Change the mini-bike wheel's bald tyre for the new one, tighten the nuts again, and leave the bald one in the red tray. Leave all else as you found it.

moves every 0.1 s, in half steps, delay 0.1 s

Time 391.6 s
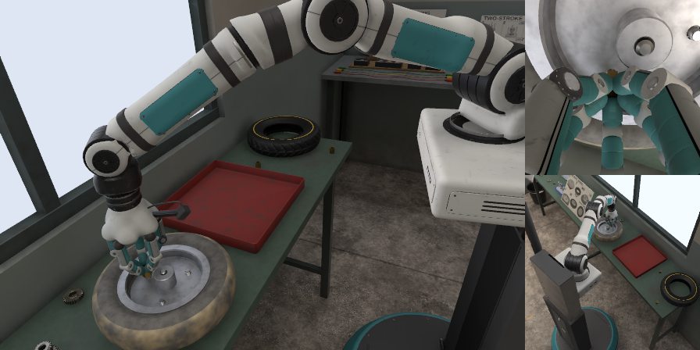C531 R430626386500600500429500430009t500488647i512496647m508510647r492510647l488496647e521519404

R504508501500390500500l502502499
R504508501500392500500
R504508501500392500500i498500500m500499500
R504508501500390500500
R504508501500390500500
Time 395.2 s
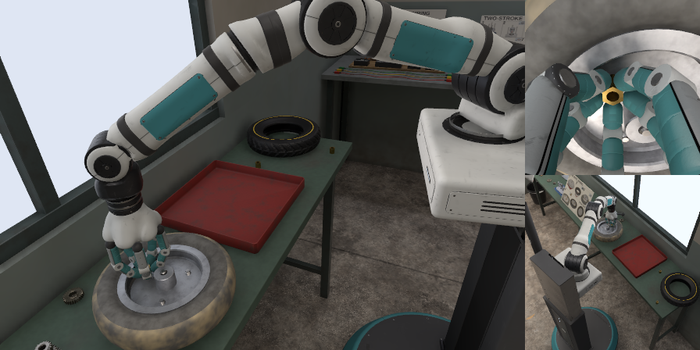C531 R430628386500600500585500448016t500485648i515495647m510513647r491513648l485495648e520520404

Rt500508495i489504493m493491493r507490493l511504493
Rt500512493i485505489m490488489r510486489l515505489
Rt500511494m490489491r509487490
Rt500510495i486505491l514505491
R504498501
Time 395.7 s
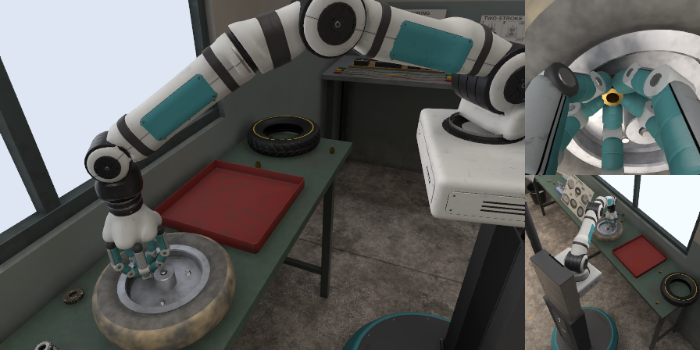C531 R430628386500600500585500448013t500486646i514495646m510511646r491512646l487495646e520520404

hold
hold
R504498501500486500500
R504496501500474500500
R502494501500470500500
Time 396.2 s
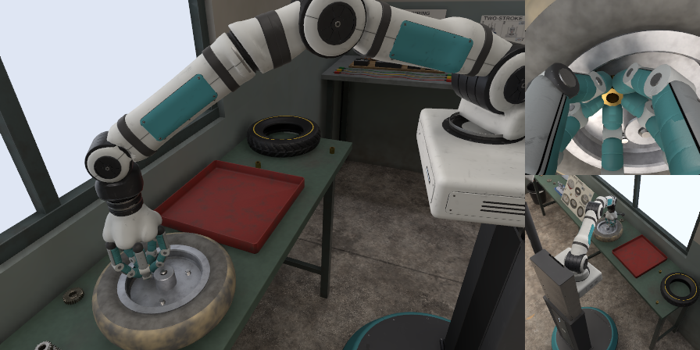C531 R430628386500600500587500451013t500486646i513495646m509511646r491512646l487495646e520520404

R502492501499472502500
R504490501499476502500
R504486501500482500500
R502482501500490500500
R502478501
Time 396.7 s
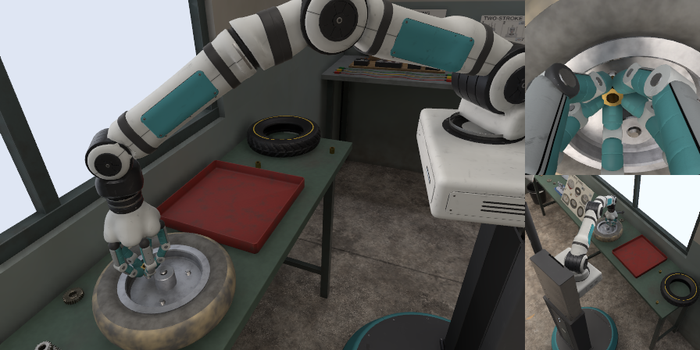C531 R430627386500600500596500473013t500486646i514495646m509511646r491512646l487495646e521519404

R504474501
R503474503
R501482503
hold
hold
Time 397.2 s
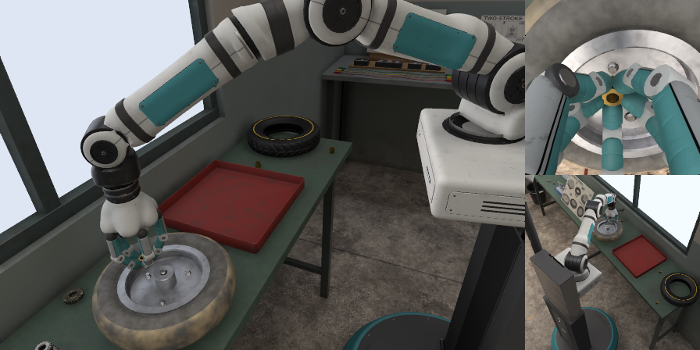C531 R430621386499600500597501474013t500486646i514495646m509511646r491512646l487495646e522516405

R504498501
hold
R507486509500508500500
R513466522499526502500
R525458546497544507500i487504492r510488491l514506491
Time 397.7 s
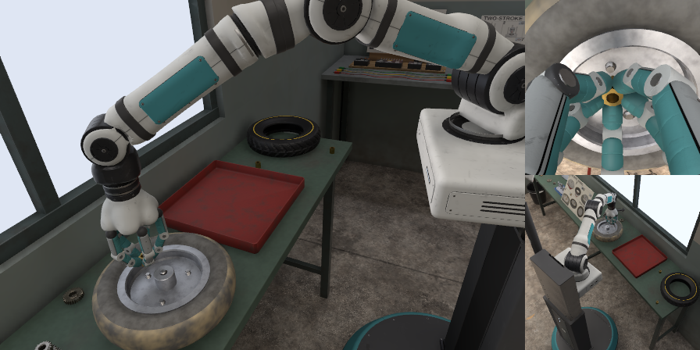C531 R431620387500600500595500470013t500486646i514495646m509511646r491512646l487495646e522515405

R539466571495556513500
R548480587493562519500
R551490595491566524500
R554496598489568528500
R556498599487570527500
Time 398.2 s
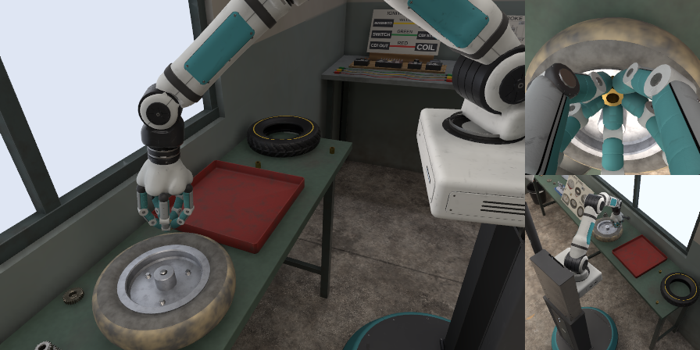C531 R441614408482598498564510424013t500486646i514495646m509511646r492512646l486496646e533495414

R556498599487568523500
R554498600486568518500
R552500599486568514500
R552500599484566507500
R552498599484566502500
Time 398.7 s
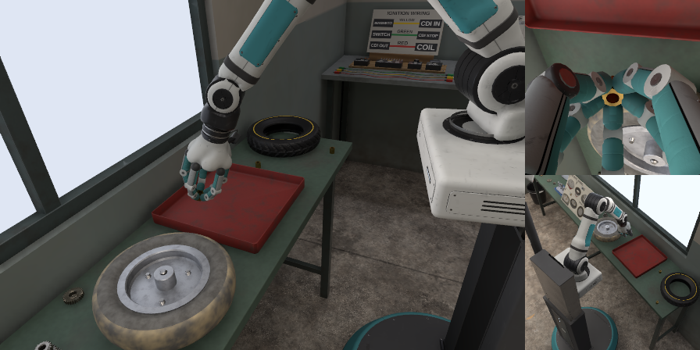C531 R455614434465594503504505400013t500486646i514495646m509511646r492512646l486496646e546482425

R550496599485568501500
R552498599485568501500
R552498599484566502500
R552498599484566502500
R550498599486568503500
